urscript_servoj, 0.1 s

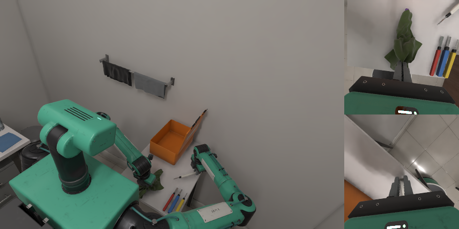R joints 71 37 -86 85 71 -78 87, 663 -212 32, 9 0 -100, -60 -80 -5, 12. L joints 74 16 -98 122 -121 90 -71, 398 -24 76, 20 -3 -98, 1 -100 3, 2. Torso joints 651. Base. Camera -135 -372 1063, 72 34 -61, 49 -86 10
servoj([1.2387, 0.6398, -1.5023, 1.4793, 1.2453, -1.3594, 1.5102]) # right
rq_move(227) # right
servoj([1.2937, 0.2767, -1.7101, 2.1300, -2.1190, 1.5736, -1.2443]) # left
rq_move(249) # left
set_torso([0.651])
set_base([0.000, 0.000, 0.0000])

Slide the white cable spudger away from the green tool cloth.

servoj([1.2397, 0.6352, -1.5090, 1.4649, 1.2248, -1.3279, 1.3942]) # right
rq_move(237) # right
rq_move(248) # left
